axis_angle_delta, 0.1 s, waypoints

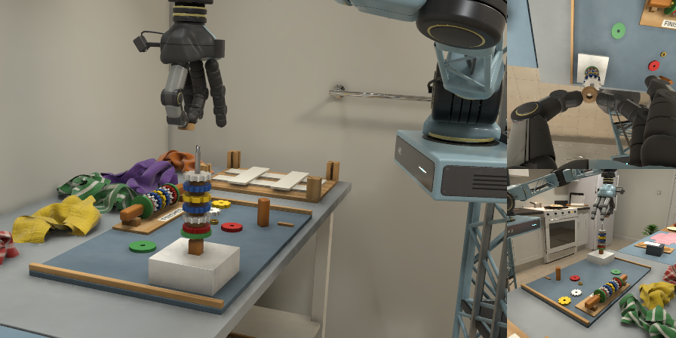R 631 232 1087, 1 0 -100, -26 -96 0, 21, tips 0 -26 158, 30 100 174, 0 18 160, -30 100 174. Camera 495 1294 1243, 1 -98 -22, -100 -2 4

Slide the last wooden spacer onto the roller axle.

position: -2.2 0.0 -0.1; rotation: 0.01 0.16 0.99 3.0; gripper: 0.7; thumb: 0.0 0.3 -0.1; index: 0.0 0.0 0.0; middle: 0.0 -0.6 -0.3; ring: 0.0 0.0 0.0
